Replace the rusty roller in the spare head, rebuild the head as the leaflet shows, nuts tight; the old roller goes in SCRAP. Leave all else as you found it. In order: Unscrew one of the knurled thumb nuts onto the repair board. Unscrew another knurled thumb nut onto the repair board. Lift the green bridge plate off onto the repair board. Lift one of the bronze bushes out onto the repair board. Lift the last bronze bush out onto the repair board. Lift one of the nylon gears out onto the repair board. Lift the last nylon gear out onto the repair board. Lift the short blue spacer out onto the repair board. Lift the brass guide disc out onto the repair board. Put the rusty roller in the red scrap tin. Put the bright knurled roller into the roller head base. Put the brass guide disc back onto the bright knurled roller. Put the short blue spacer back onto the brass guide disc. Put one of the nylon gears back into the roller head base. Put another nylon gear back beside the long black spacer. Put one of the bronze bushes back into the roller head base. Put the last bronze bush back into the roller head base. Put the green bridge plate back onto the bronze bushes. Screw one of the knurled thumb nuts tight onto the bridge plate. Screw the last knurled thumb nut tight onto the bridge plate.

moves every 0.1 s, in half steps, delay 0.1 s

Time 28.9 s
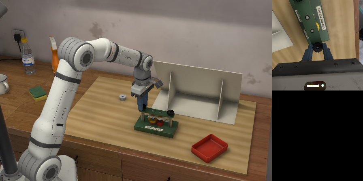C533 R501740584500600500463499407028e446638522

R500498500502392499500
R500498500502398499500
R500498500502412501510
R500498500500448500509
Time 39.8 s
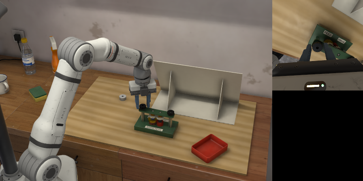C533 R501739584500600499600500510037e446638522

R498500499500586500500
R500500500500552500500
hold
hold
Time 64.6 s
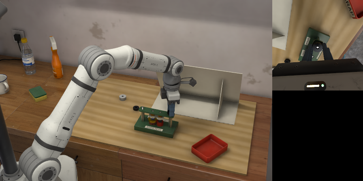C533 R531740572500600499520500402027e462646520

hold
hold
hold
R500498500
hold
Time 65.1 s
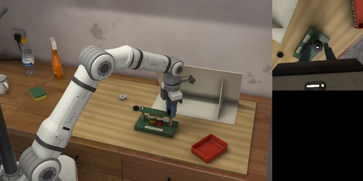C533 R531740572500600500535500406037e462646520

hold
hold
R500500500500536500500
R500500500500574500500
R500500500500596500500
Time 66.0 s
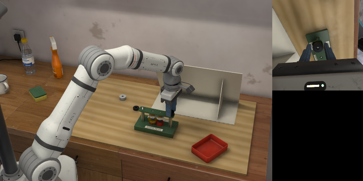C533 R531740572500600500441500419037e462646520

R498498499500610500500
R500498500500612500500
R500500500500612500500
R500500500499610502500
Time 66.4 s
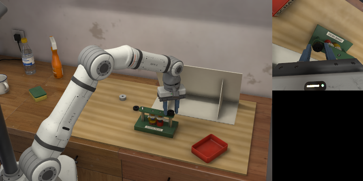C533 R531740572501600500400501490037e462646520

R500500500499610502500
R500500500500610500500
R500500500500610500500
R500500500500610500500
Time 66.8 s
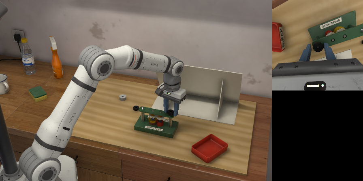C533 R531740572500600500426500567037e462646520

R500500500500612500500
R498500499500612500500
R498500499500610500500
R500500500500610500500
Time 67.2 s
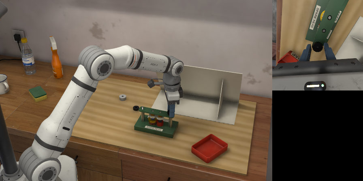C533 R531740572500600500501500600037e462646520

R500500500500610500500
R500500500500610500500
R500500500500610500500
R500500500500612500500
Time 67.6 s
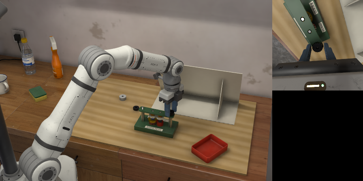C533 R531740572500600500574500567037e462646520

R500500500500612500500
R500498500500610500500
R500498500500608500500
R498500499500600500500
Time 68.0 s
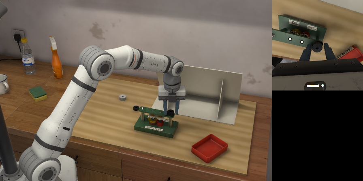C533 R531740572500600500598500479037e462646520

R498500499500586500500
R500500500500552500500
hold
R500500500500502500500
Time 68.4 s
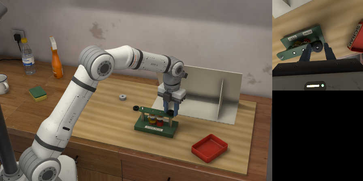C533 R531740572500600500581500442037e462646520

R500500500500500500487
hold
hold
hold
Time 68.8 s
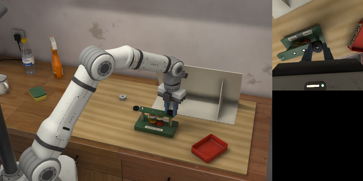C533 R531740572500600500581500442028e462646520

hold
R501498498500500500495
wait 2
R501498498500462500500
R501498498500424500500
R501498498500404500500
R501498498502394501500
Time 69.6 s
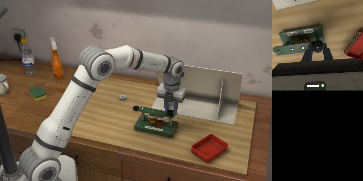C533 R531740572500600500594500466028e462646520

R501498498502388501500
R501498498501388498500
R502498499501388498500
R502498499500388500500
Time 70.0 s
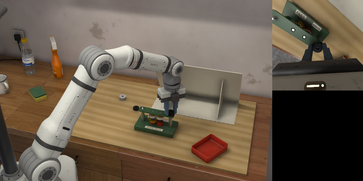C533 R531740572500600500589500545028e462646520

R502498499501388498500
R502498499501388498500
R502498499501388498500
R502498499501390498500
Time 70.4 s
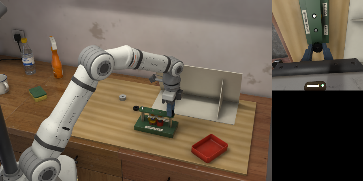C533 R531740572500600500516500599028e462646520

R502498501501390498500
R502498501501388498500
R502498501501388498500
R502498501501388498500
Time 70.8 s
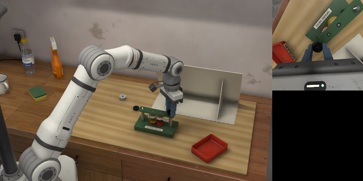C533 R531740572500600500446500584028e462646520

R502498501500388500500
R502498501500390500500
R502498501502390499500
R501498502502390499500
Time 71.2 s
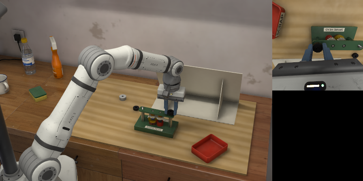C533 R531740572500600499401500516028e462646520

R501498502501390498500
R501498502501388498500
R499498502501388498500
R499498502501390498500
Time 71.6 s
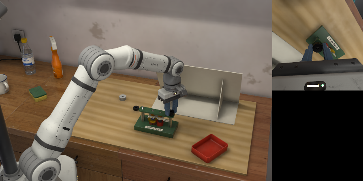C533 R531740572500600500422500437028e462646520

R500498500502390499500
R500498500502390501500
R500498500502398501500
R500498500502414501510
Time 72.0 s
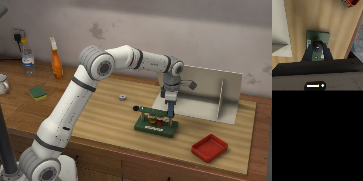C533 R531740572500600500494500400028e462646520

R500498500502448501500
hold
hold
hold
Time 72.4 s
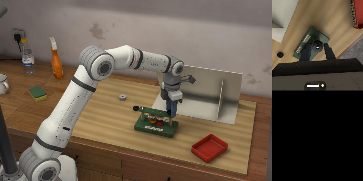C533 R531740572500600500535500406038e462646520

hold
R500500500500538500500
R500500500498576499500
R498500499498596499500
R498500499500604500500
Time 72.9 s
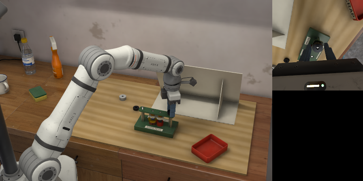C533 R531740572500600500507500400038e462646520

R500500500500610500500
R500498500500612500500
R500500500500610500500
R500500500500610500500
